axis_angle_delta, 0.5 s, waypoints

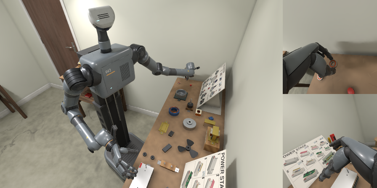R 463 -240 211, 77 50 -39, 61 -76 22, 96, tips 17 -13 122, 29 106 123, 6 107 125, -18 107 121. L 186 809 51, 6 8 -100, 83 -55 1, 16, tips 17 -23 124, 25 -66 125, 6 -44 68, -13 -41 60. Base. Camera 746 -434 897, -56 55 -62, 74 67 -7

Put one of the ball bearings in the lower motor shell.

right position: 0.1 0.0 0.0; rotation: 0.22 -0.63 -0.74 0.1; index: 0.0 0.0 0.0; ring: 0.0 0.0 0.0
left position: 3.1 -7.9 3.0; rotation: 0.00 -0.03 -1.00 14.8; gripper: 0.1; thumb: 0.1 -0.4 0.0; index: 0.0 0.4 -0.1; middle: 0.0 0.0 -0.1; ring: 0.0 0.0 0.0
base: 0.0 0.0 0.0
